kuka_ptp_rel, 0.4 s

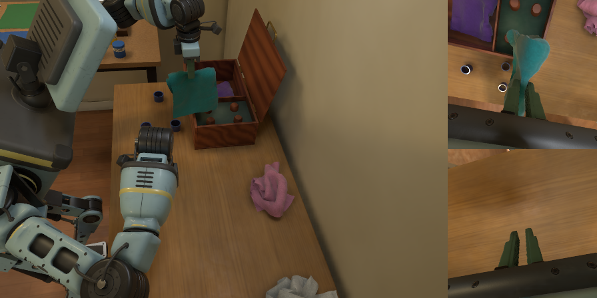R joints 132 47 -78 122 -75 102 -102, 420 -191 170, 0 0 -100, 1 100 0, 13. L joints 149 30 -86 82 109 -107 -125, 543 164 299, 4 -1 -100, -2 -100 0, 11. Torso joints 310. Base. Camera 425 -732 959, 18 64 -74, 98 -19 7

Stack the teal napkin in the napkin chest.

R: PTP_REL {A1 -0.07, A2 0.24, A3 0.02, A4 0.04, A5 -0.03, A6 -0.04, A7 -0.19}
L: PTP_REL {A1 0.02, A2 -0.23, A3 -0.02, A4 -0.14, A5 0.00, A6 -0.02, A7 0.07}
L: GRIP(6.5)
SET_base({forward 13.5, left 55.2, turn_left 0.00})
